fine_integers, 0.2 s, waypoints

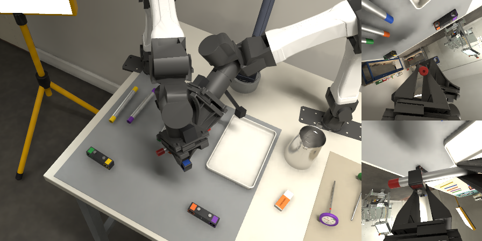R 426 -79 937, 33 45 -83, -76 64 4, 20. L 343 -65 936, 82 -31 -48, 55 64 54, 14. Camera 820 3 1640, -57 -14 -81, -33 94 7
42628,-7924,93687,-10813,23603,3771,1972,34296,-6472,93623,10117,18123,1883,1407

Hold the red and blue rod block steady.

42403,-7801,93648,-10747,23700,3845,968,34832,-7060,93608,10062,18110,1841,392
